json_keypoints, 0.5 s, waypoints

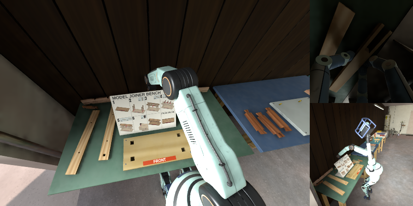R 564 129 18, -12 1 -99, -99 7 12, 13, tips 0 -23 146, 3 9 142, -8 8 141. Base. Head -10 52. Camera 47 197 709, 61 -11 -79, -17 -99 0
{"arm": {"points": [577.9, 128.1, 137.4, 580.0, 127.6, 16.3, 547.4, 129.8, 20.2], "thumb": [0.0, -23.3, 145.8], "index": [2.5, 8.5, 142.5], "middle": [-7.8, 7.9, 141.0]}, "base": [0.0, 0.0, 0.000], "head": [-0.173, 0.906]}

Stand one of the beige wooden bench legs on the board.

{"arm": {"points": [583.1, 120.9, 267.5, 583.4, 142.1, 148.4, 553.4, 148.4, 153.5], "thumb": [0.0, 4.4, 131.0], "index": [-19.4, -10.8, 121.2], "middle": [12.1, -7.4, 124.8]}, "base": [-0.2, 0.0, 0.000]}
